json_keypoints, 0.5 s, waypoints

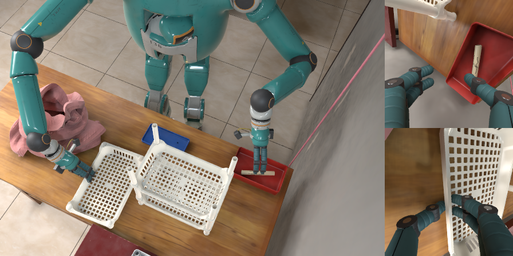R 591 -223 22, 11 48 -87, 19 85 49, 6, tips 0 -12 146, 12 10 147, -12 12 147. L 494 363 127, 54 14 -83, -84 -4 -54, 50, tips 0 34 145, 12 -33 147, -12 -33 147. Base. Camera 975 179 1222, -47 -4 -88, -15 99 3
{"right": {"points": [578.5, -280.6, 126.1, 588.9, -234.1, 15.2, 593.9, -212.0, 28.0], "thumb": [0.0, -12.0, 145.6], "index": [11.5, 10.3, 147.4], "middle": [-11.5, 11.9, 146.8]}, "left": {"points": [429.9, 346.7, 227.2, 464.9, 362.1, 108.2, 523.4, 364.8, 146.2], "thumb": [0.0, 34.0, 145.4], "index": [11.5, -33.3, 147.1], "middle": [-11.5, -32.6, 146.9]}, "base": [0.0, 0.0, 0.000]}

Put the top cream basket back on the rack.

{"right": {"points": [576.0, -288.9, 167.1, 589.6, -230.4, 62.8, 593.3, -214.4, 74.2], "thumb": [0.0, 9.7, 134.5], "index": [11.5, -8.1, 139.2], "middle": [-11.5, -4.7, 139.8]}, "left": {"points": [429.8, 346.7, 226.9, 464.7, 362.1, 107.8, 523.3, 364.8, 145.9], "thumb": [0.0, 34.1, 145.4], "index": [11.5, -33.4, 147.0], "middle": [-11.5, -32.2, 146.9]}, "base": [0.0, 0.3, 0.000]}
